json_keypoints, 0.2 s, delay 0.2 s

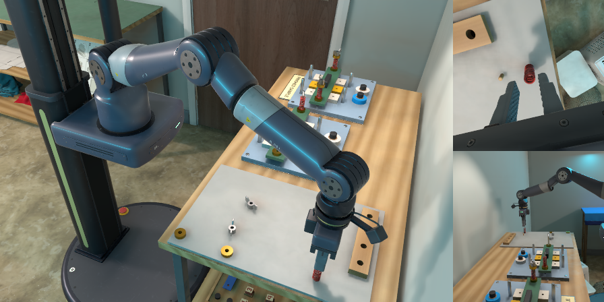R 681 -216 860, 0 0 -100, 1 -100 0, 29. Base. Camera 697 -754 1531, -31 72 -62, 92 40 1
{"arm": {"points": [681.6, -216.1, 980.1, 681.0, -191.4, 860.1, 681.7, -240.3, 860.0]}, "base": [0.0, 0.0, 0.000]}

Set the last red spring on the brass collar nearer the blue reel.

{"arm": {"points": [677.8, -216.4, 955.5, 678.6, -192.3, 835.5, 678.9, -241.2, 835.6]}}
